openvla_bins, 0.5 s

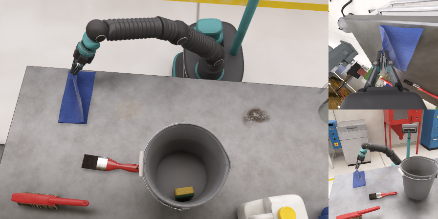R -364 -160 1268, -53 52 67, 85 35 41, 2. Camera 2090, 0 -36 -93

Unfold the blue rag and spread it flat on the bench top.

54 135 153 119 98 145 0
